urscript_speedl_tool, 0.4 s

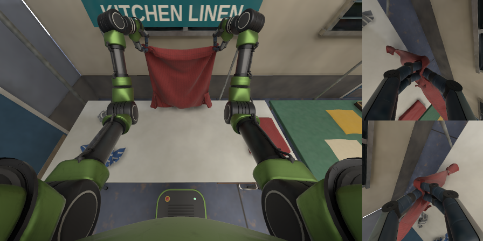R 197 320 730, -13 85 51, 51 50 -70, 0, tips 0 -8 145, 12 4 147, -12 6 145. L -198 321 729, 13 85 51, 50 -50 71, 0, tips 0 6 144, 12 -9 147, -12 -10 145. Base. Head 0 55. Camera 1672, 0 82 57, 100 0 0

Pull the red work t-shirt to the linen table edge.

speedl(in_tool([0.065, -0.127, -0.054, 0.20, 0.00, 0.00]), a=5) # right
rq_move(255) # right
set_thumb([0.000, 0.000, 0.000]) # right
set_index([0.000, 0.000, 0.000]) # right
set_middle([0.000, 0.000, 0.000]) # right
speedl(in_tool([0.066, 0.125, -0.054, -0.20, 0.00, 0.01]), a=5) # left
rq_move(255) # left
set_thumb([0.000, 0.000, 0.000]) # left
set_index([0.000, 0.000, 0.000]) # left
set_middle([0.000, 0.000, 0.000]) # left
set_base([0.000, 0.000, 0.000])
set_head([0.00, 0.00])
